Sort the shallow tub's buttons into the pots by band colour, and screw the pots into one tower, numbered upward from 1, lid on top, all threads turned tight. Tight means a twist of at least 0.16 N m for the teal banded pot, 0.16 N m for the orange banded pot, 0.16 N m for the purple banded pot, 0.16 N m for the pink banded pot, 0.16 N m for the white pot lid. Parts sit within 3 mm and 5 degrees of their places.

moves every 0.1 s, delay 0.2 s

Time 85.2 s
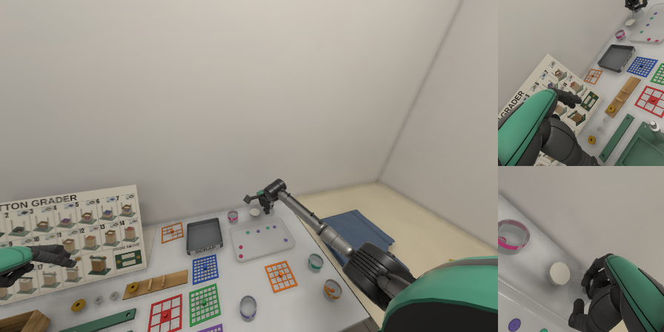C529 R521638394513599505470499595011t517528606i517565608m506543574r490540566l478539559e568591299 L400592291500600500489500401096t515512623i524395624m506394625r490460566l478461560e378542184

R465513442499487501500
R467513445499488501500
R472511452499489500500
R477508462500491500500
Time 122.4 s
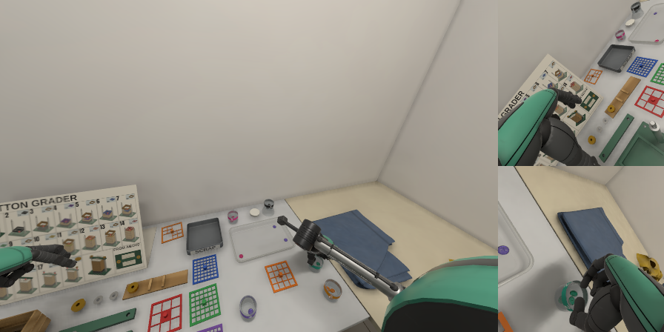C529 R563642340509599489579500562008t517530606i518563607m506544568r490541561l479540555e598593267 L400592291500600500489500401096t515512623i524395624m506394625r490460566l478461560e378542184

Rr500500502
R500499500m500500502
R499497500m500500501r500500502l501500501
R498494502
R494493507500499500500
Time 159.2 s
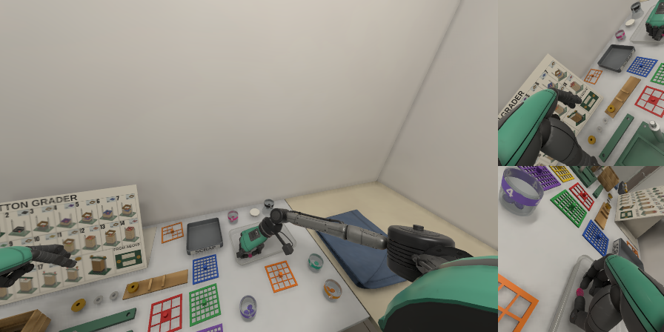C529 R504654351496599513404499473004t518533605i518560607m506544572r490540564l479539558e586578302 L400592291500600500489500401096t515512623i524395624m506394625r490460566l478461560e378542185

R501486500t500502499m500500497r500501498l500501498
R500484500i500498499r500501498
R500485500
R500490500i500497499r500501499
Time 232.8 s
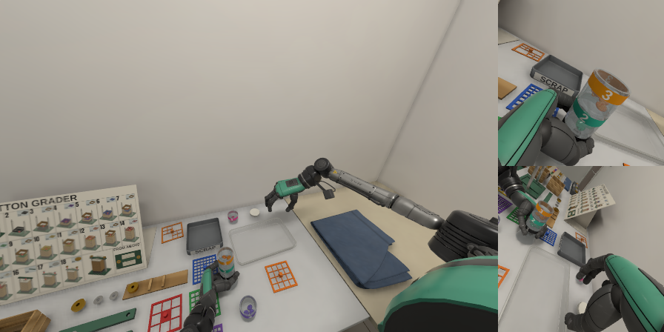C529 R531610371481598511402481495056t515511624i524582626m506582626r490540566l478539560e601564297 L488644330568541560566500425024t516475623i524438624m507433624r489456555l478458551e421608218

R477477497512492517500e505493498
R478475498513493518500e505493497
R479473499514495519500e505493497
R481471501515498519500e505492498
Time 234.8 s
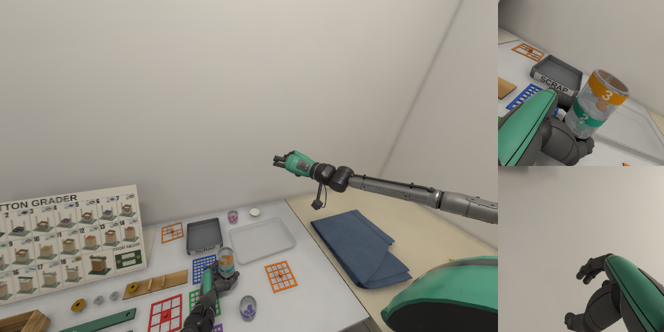C529 R541581398487547587411456511056t515511624i524582626m506582626r490540566l478539560e613546287 L488644330568541560566500425024t516475623i524438624m507433624r489456555l478458551e421608218

R514533505480504484500
R502531502478499487500e488518515
R497529498478498489500e486521516
R495528493478496492500e485522515
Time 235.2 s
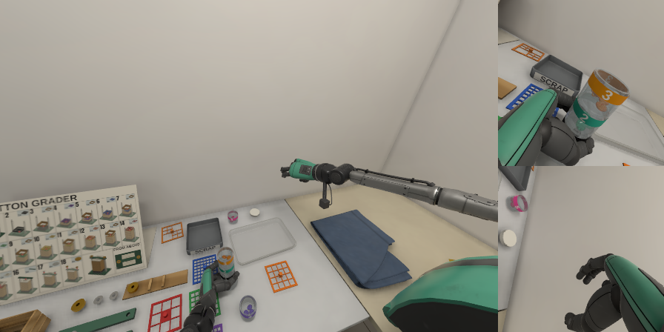C529 R551595400508568573405482527056t515511624i524582626m506582626r490540566l478539560e612546288 L488644330568541560566500425024t516475623i524438624m507433624r489456555l478458551e421608218

R493522489479495494500e484520515
R493521484479493495500e485519512
R492518481480492496500e485518510
R492516479481491498500e485518509
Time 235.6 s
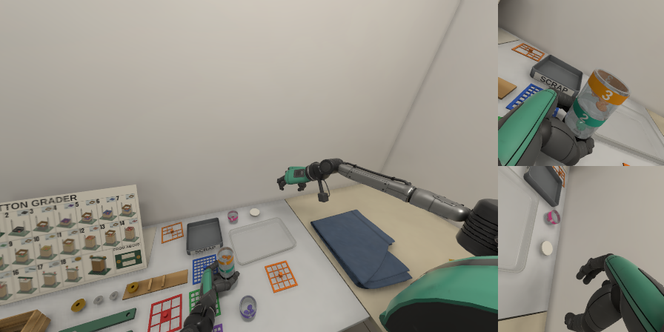C529 R549606395512586550403500524056t515511624i524582626m506582626r490540566l478539560e606555295 L488644330568541560566500425024t516475623i524438624m507433624r489456555l478458551e421608218

R492513479482491500500e486516508
R492511478483491501500e487515507
R492507479485491501500e488513506
R493505480486491502500e488512505
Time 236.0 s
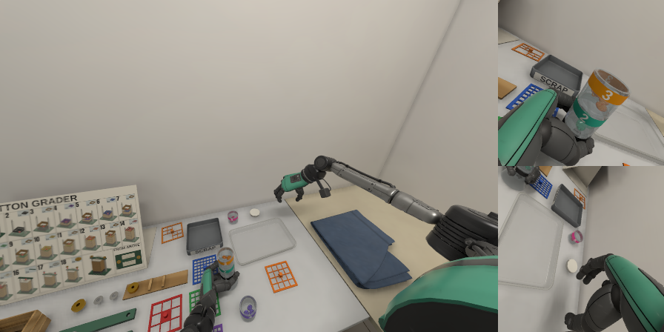C529 R545613386509596527401506510056t515511624i524582626m506582626r490540566l478539560e600562298 L488644330568541560566500425024t516475623i524438624m507433624r489456555l478458551e421608218

R494504482488491502500e490510503
R496503483490492502500e491509503
R497502486491494502500e493507502
R497501489493495502500e494506502
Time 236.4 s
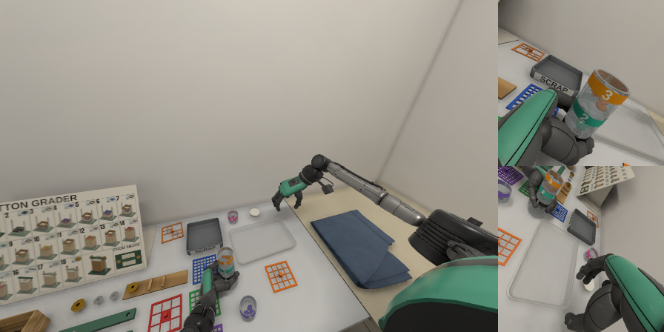C529 R542616377503599510400504496056t515511624i524582626m506582626r490540566l478539560e596567300 L488644330568541560566500425024t516475623i524438624m507433624r489456555l478458551e421608218

R497501492495496502500
R499501495497497501500
hold
R499500499499500500500
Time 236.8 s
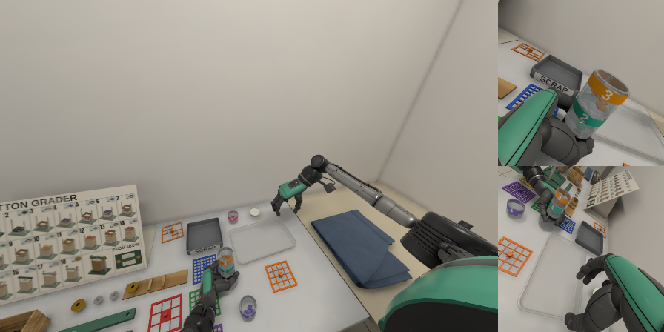C529 R541616373500600501401500489056t515511624i524582626m506582626r490540566l478539560e593569301 L488643330568541560566500425024t516475623i524438624m507433624r489456555l478458551e421608218

hold
hold
hold
R497501494500497500500t500498500i500502500m500502500
R493503486500494500500
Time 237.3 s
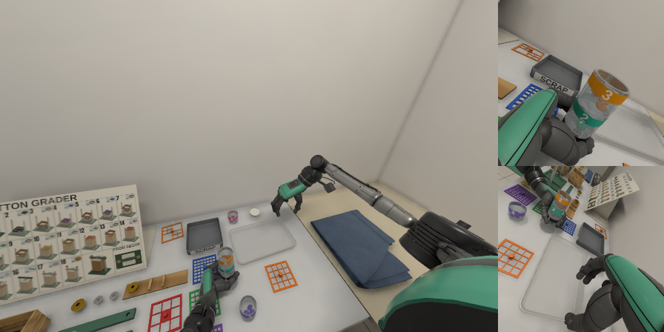C529 R540616372500600500401500489056t515511624i524582626m506582626r490540566l478539560e593570301 L488644330568541560566500425024t516475623i524438624m507433624r489456555l478458551e421608218

R486506473500490500500i500501500
R479509462500486500500
R473512451500482500500
R470514445500479500500
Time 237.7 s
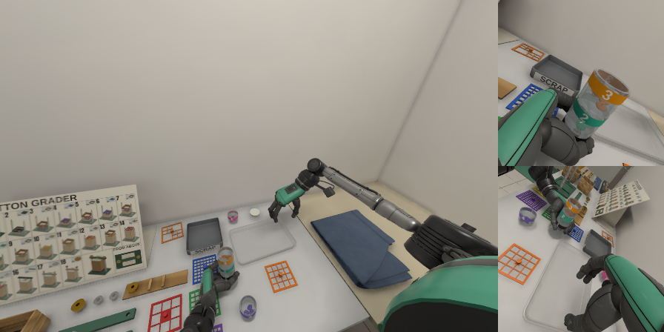C529 R536618365500600500402500478059t515510624i524584626m506584626r490540566l478539560e594570300 L488644330568541560566500425024t516475623i524438624m507433624r489456555l478458551e421608218

R468514442499478501500
R467514442499477501500
R467514442500477501500
R467515442500477500500
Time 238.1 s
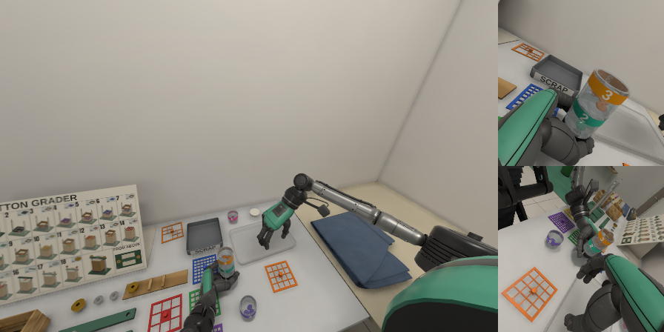C529 R524624343500600500413500451059t515510624i524584626m506584626r490540566l478539560e597573296 L488644330568541560566500425024t516475623i524438624m507433624r489456555l478458551e421608218

R469514443499478500500
R470513445499479500500
R474511454500483501500
R480508465500486501500
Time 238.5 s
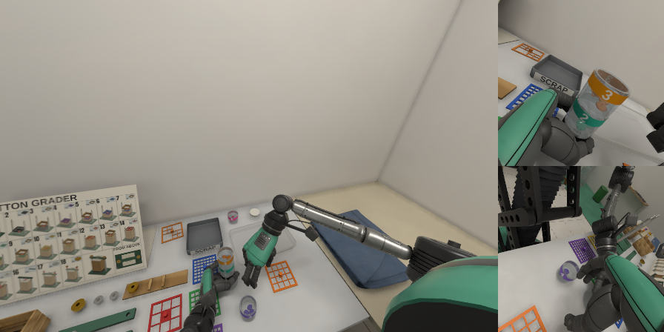C529 R510630319500600500433501426059t515510624i524584626m506584626r490540566l478539560e593579295 L488644330568541560566500425024t516475623i524438624m507433624r489456555l478458551e421608218

R488505478499491500500
R493502488499496500500
R498501496500499500500
hold
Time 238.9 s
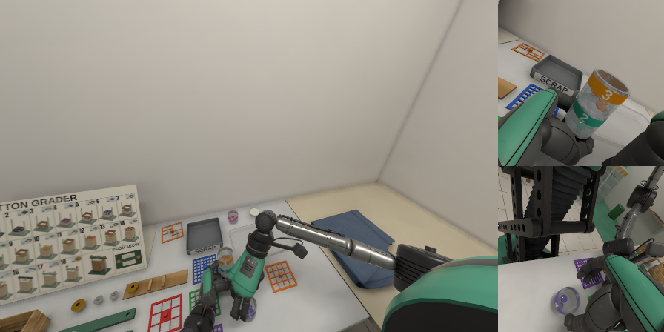C529 R503633306500600500447500415059t515510624i524584626m506584626r490540566l478539560e588584295 L488643330568541560566500425024t516475623i524438624m507433624r489456555l478458551e421608218

hold
hold
R501506501
R501514501
R501521501
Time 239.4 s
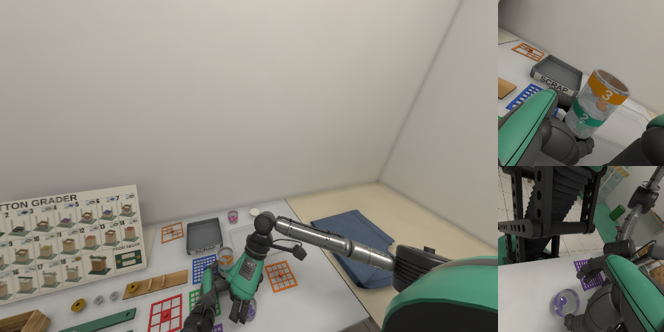C529 R502634306500600500447500415059t515510624i524584626m506584626r490540566l478539560e587585295 L488644330568541560566500425024t516475623i524438624m507433624r489456555l478458551e421608218

R501523501
R501519500
R500512500
R500505500
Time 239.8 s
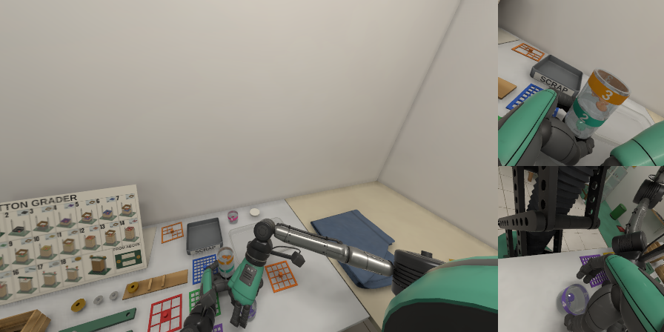C529 R503642306500600500447500415059t515510624i524584626m506584626r490540566l478539560e587587293 L488643330568541560566500425024t516475623i524438624m507433624r489456555l478458551e421608218

Rt500503500i500497500m500497500
R500500500t500506500i500495500m500495500 Lt500470489i498508497
Rm500495500
Rt500505500i500495500m500494500
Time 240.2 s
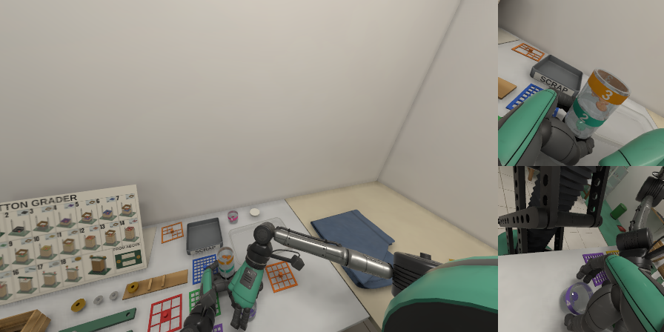C529 R503644306500600500447500415057t515511624i524582626m506583626r490540566l478539560e586587293 L488643330568541560566500425024t516475623i524438624m507433624r489456555l478458551e421608218

Rt500504500i500495500m500494500
Rt500504500i500495500m500494500
Rt500504500i500495500m500498500
Rt500499500i500494500m500500499
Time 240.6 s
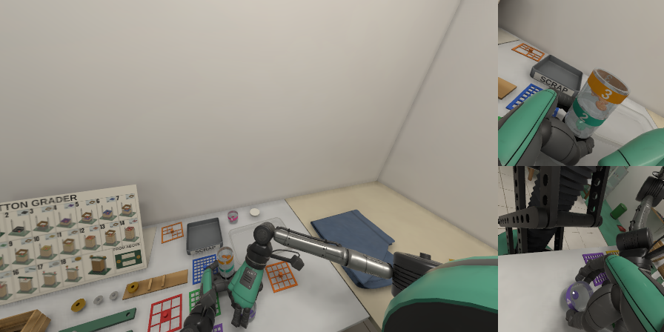C529 R503644306500600500447500415045t515516624i524576626m506576626r490540566l478539560e586587293 L488643330568541560566500425024t516475623i524438624m507433624r489456555l478458551e421608218

Ri500494500
Rt500505499i500498499m500496499
Rt501515498i499496499m500492499r500501498l501500498
Rt502523496i499493498m500489498r500500497l501500497
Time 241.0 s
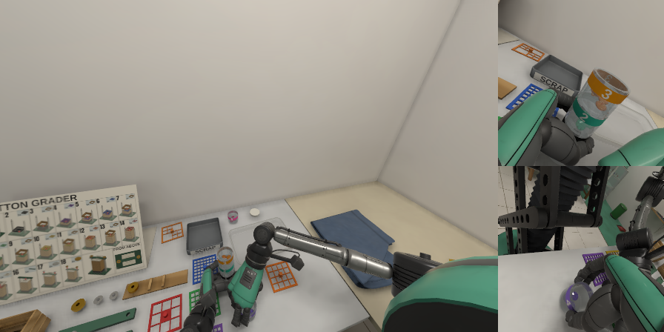C529 R503644306500600500447500415044t515515624i524571626m506576625r490540566l478539560e586587293 L488643330568541560566500425024t516475623i524438624m507433624r489456555l478458551e421608218

Rt502522496i499492498
R500497500t501522496i499490498m500489497r500500497l501500497
R500494500m499488497r500500497
R500489501l501500498
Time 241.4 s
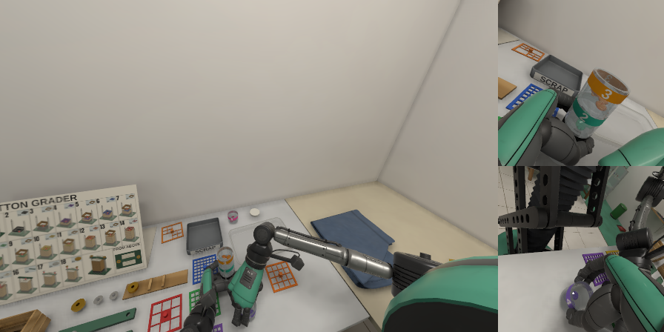C529 R503644306500600500447500415040t515518624i524572625m506574625r490540563l479539557e586587293 L488643330568541560566500425024t516475623i524438624m507433624r489456555l478458551e421608218

R500485500r500500497l500500498
R500484500
R500483500r500501497l500500498
R500475501499499500500
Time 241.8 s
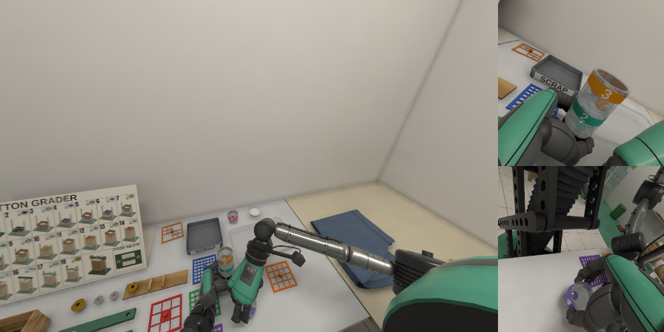C529 R503639306500600501447500415039t515518625i524571625m506574626r490540560l479539554e587586293 L488643330568541560566500425024t516475623i524438624m507433624r489456555l478458551e421608218

R500464502r500501498l500501498
R499451502499498500500
R498443503500497500500e497484515
R496441505500494500500m500488496r500501499l500501499
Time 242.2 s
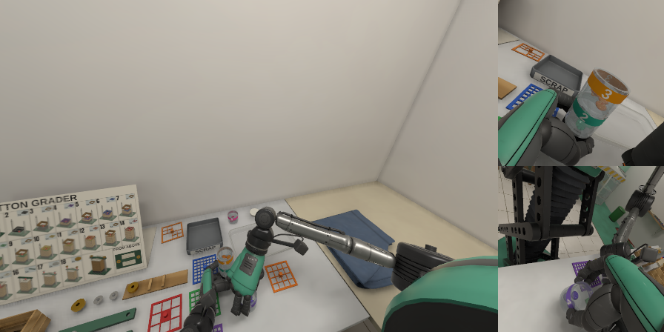C529 R503628306500600500448500415039t515518625i524571625m506574626r490541557l479540552e587584295 L488643330568541560566500425024t516475623i524438624m507433624r489456555l478458551e421608218

R494444509500489499500 Lt499471490
R488455516500479499500e463488530
R481468524500469500500r499502499l500501500e453477536
R475488531499460499500e446466538
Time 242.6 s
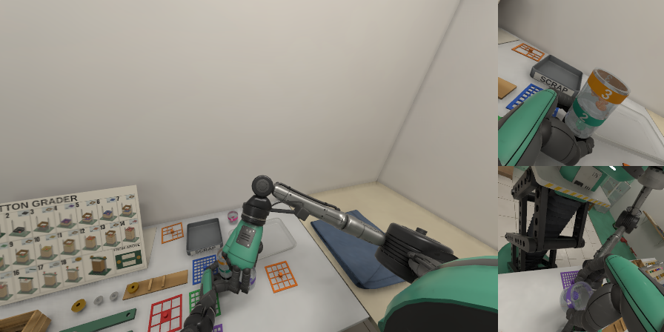C529 R501604309500600500459500409039t515518625i524571625m506574625r490542556l478541551e583579303 L488644330568541560566500425024t516475623i524438624m507433624r489456555l478458551e421608218

R473503535500455499500e443458533
R476513533500458500500e447461524
R481514528501465500500e456467514
R488512519501477500500e470479507
